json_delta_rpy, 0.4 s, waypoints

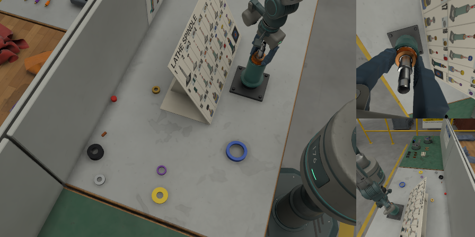R 316 -426 189, 8 -8 -99, 64 -76 12, 45. Base. Camera 591 340 1116, 0 -46 -89, -100 -2 1

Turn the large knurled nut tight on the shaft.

{"arm": {"position": {"x": -16.5, "y": -6.7, "z": -0.5}, "rotation": {"roll": -0.5, "pitch": 0.5, "yaw": -44.2}, "grip": 0.41}, "base": {"forward": 0.1, "left": -0.2, "turn_left": 0.0}}
